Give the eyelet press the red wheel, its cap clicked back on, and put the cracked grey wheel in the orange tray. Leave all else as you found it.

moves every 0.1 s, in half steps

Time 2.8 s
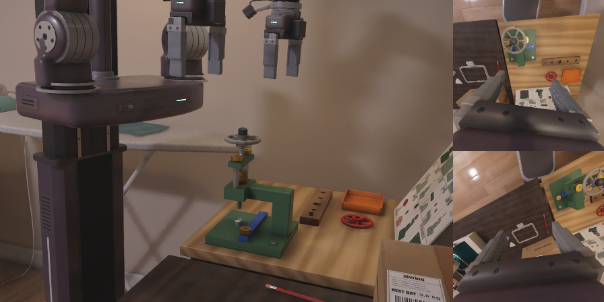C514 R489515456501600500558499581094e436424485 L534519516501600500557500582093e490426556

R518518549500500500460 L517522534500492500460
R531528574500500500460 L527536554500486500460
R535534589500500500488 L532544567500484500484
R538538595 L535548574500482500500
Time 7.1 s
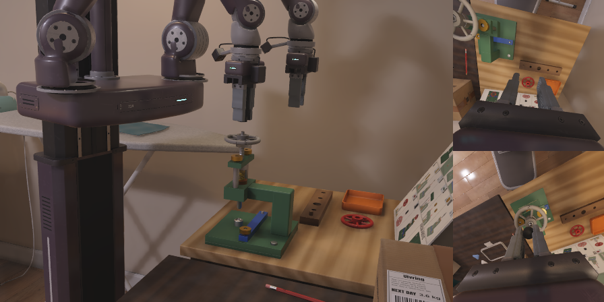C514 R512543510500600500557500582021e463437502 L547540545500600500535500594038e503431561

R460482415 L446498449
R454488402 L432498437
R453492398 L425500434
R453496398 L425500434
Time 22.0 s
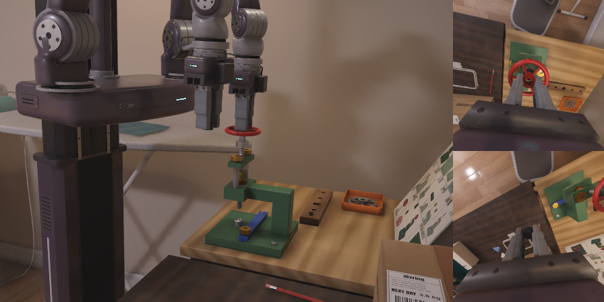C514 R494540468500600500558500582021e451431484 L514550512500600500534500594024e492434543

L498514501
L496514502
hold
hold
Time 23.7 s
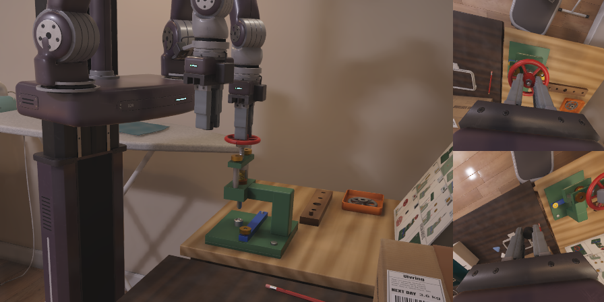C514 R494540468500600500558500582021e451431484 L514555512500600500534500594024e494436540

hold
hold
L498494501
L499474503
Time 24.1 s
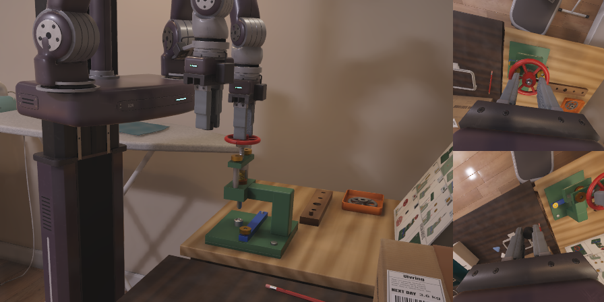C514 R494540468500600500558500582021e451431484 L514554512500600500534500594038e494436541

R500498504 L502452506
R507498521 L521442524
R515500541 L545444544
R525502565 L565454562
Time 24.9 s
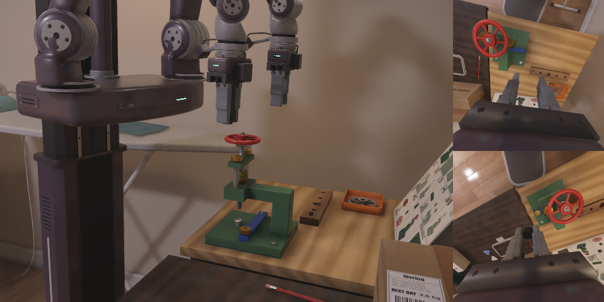C514 R505542493500600499558501582021e457433493 L538537534500600499534501594038e495429558

R537508589 L573492571
R536512585 L558498556
R530516576 L540500539
R521520554 L519500520
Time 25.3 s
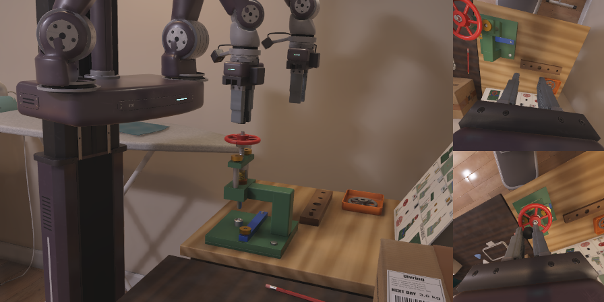C514 R512545510500600500557501582021e464437502 L549537545500600500534501594038e502430561

R511522530
R502518510
R496512502
hold
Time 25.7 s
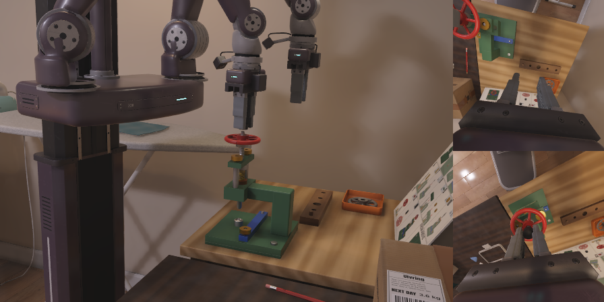C514 R513549513500600500558500582021e467440504 L549537545500600500535500594038e502430562

R498500501
hold
hold
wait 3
R495498498 L495498498
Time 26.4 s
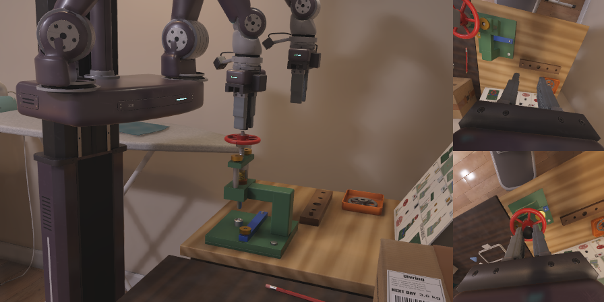C514 R514549513500600500558500582021e467440504 L549537545500600500534500594038e502430562

hold
hold
hold
R497502499
R497506499498500501500
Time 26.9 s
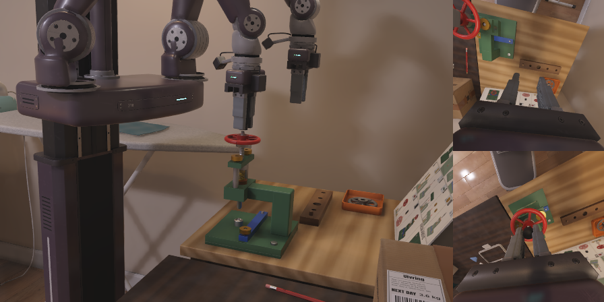C514 R513549512500600500558500582021e467440504 L549537545500600500534500594038e502430561

R497508499
R498508501
R498508501
R497510499
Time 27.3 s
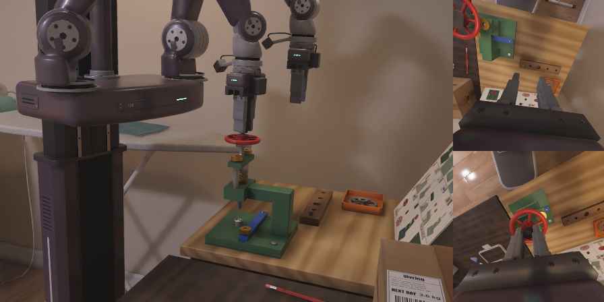C514 R513551513499600500558501582021e468441505 L549537545500600500534500594038e502430561

R497506499
hold
hold
R497506499
R497510499
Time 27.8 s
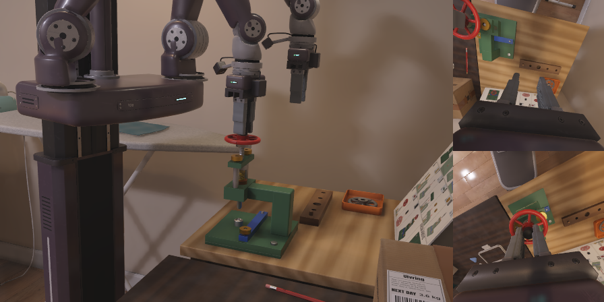C514 R513551513500600500558501582021e469442505 L549537545500600500534500594038e502430561

R497514499
R497518499
R497514499
R497510499
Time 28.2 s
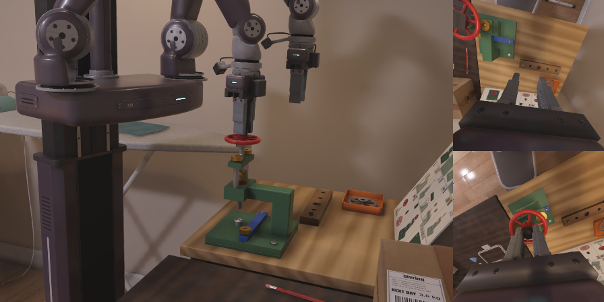C514 R513551513500600500558500582021e469442505 L549537545500600500534500594038e502430561

R497504499
R497498499
R497496499
hold
hold
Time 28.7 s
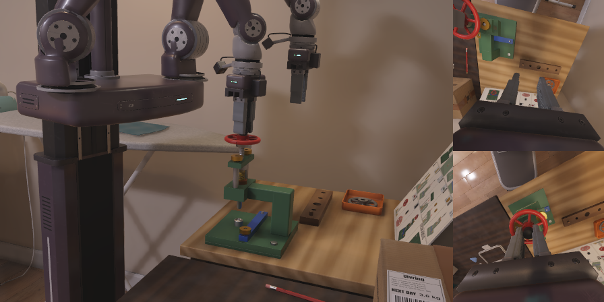C514 R513551513499600500558501582021e468442505 L549537545500600500534500594038e502430562

hold
R497494499
R497488499
R497486499
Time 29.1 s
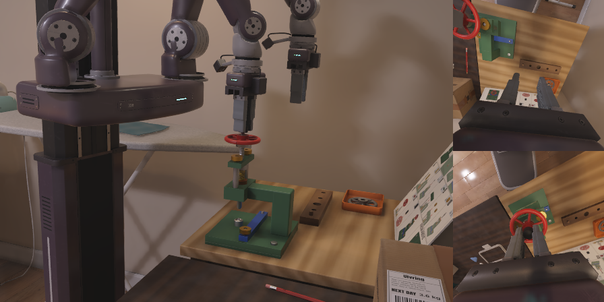C514 R513550513500600500558501582021e468441504 L549537545500600500534500594038e502430561

R497486499
R496492500
R496498500
hold
hold
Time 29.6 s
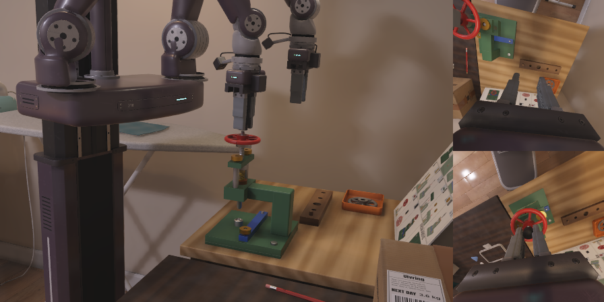C514 R513549513499600500558501582021e467440504 L549537545500600500534500594038e502430561

hold
R498502501
R498504501
R498506501
R498508501
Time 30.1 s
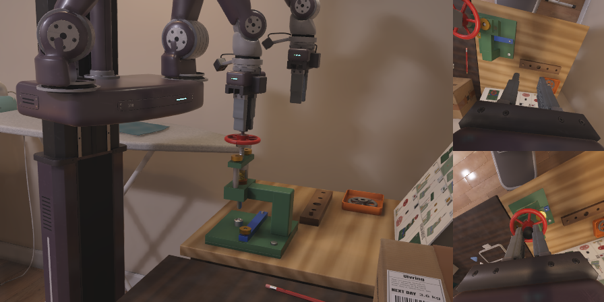C514 R513550513500600500558501582021e468441505 L549537545500600500534500594038e502430561

R497510499502500499500
R497512499
hold
hold
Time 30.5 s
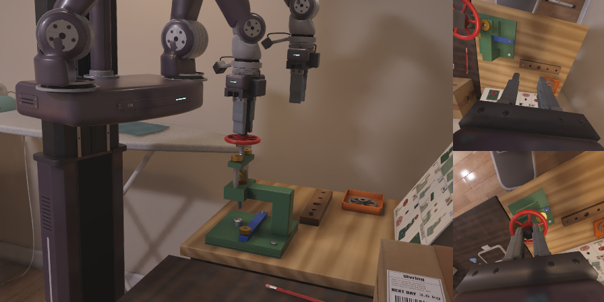C514 R513551513500600500558500582021e469442504 L549537545500600500534500594038e502430561

hold
hold
R497506499
R497512499
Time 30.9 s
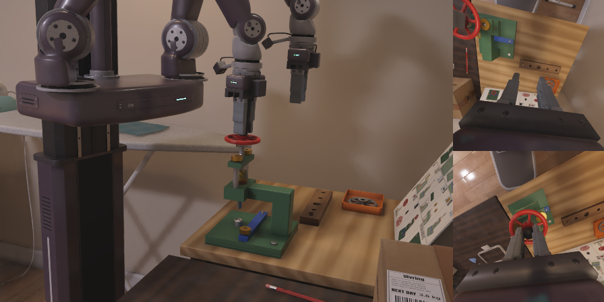C514 R513551513500600500558500582021e469442504 L549537545500600500534500594038e502430561

R497518499
R497522499
R497518499
R498512501
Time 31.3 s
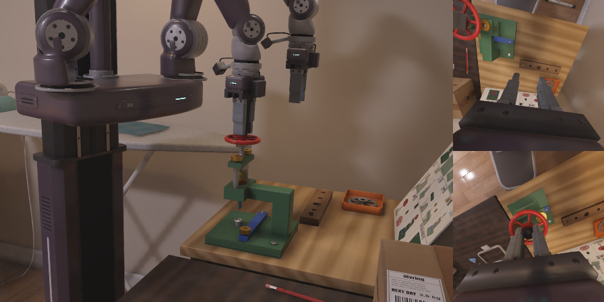C514 R513552513500600500558500582021e469442504 L548537545500600500534500594038e502430561

R498504501
R497496499500500500500
R497494499
hold
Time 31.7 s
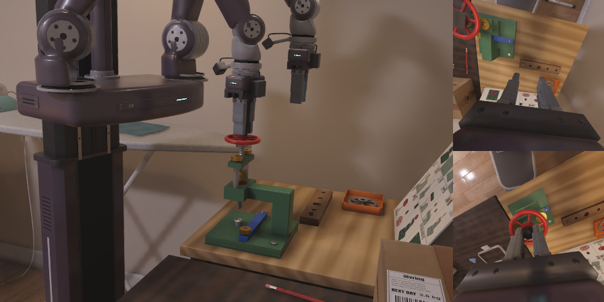C514 R513552513500600500558500582021e468442504 L549537545500600500534500594038e502431562

hold
R498494501500500500540 L497498499500500500540
R498494501500500500540 L497498499500500500540
R497496499500500500540 L496498500500500500538
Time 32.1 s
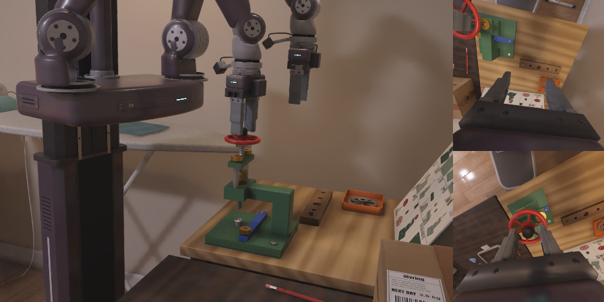C514 R514551513500600500558500582059e468441504 L549537545500600500534500594078e502430561

R497498499500500500535
hold
R496500500
R496496500 L498498501
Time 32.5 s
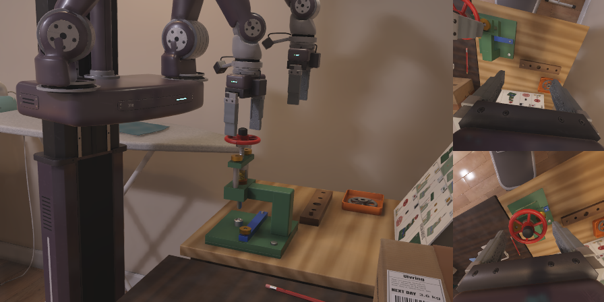C514 R514551513500600500558500582094e468441504 L549537545500600500534500594094e502430561

R496480500
R496462500
R486444502
R476432504
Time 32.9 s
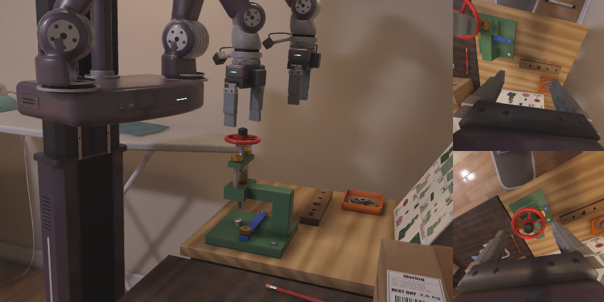C514 R512544513500600500558500582094e464437504 L549537545500600500534500594094e502430562

R464432507
R456438508
R461454506 L497498499
R474470505
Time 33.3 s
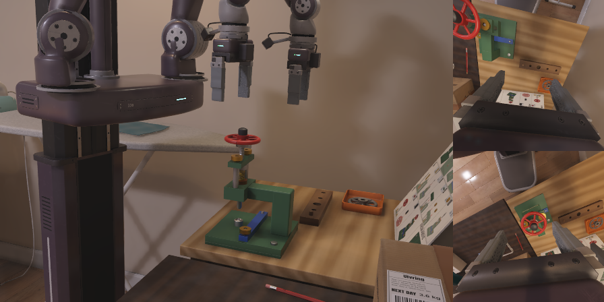C514 R505531514501600500558499582094e452430503 L549537545500600500534500594094e502430562

R486486502
R494494500
hold
hold
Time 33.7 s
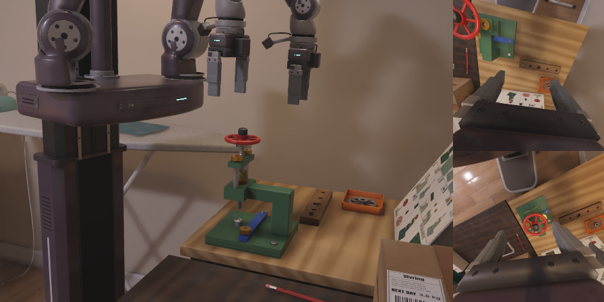C514 R503529515500600500558500582094e450429503 L549537545500600500534500594094e502430561

hold
hold
hold
hold
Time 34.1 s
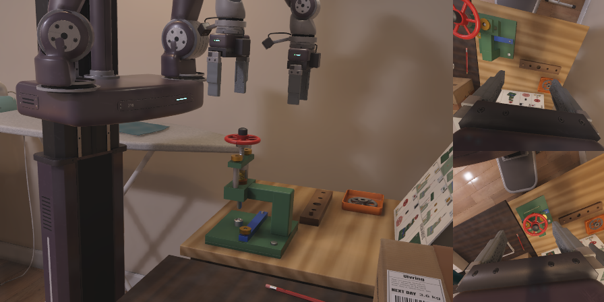C514 R503530515500600500558500582094e450429503 L549537545500600500534500594094e502430561

hold
hold
hold
hold
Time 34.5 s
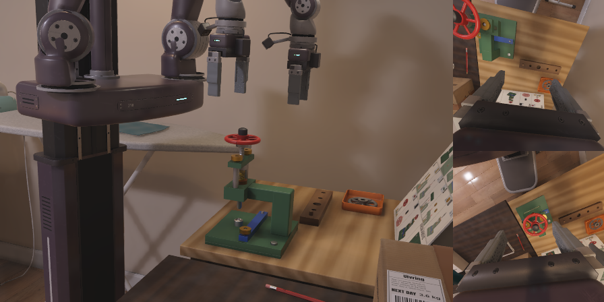C514 R503530515500600500558500582094e450429503 L549537545500600500534500594094e502430561

done
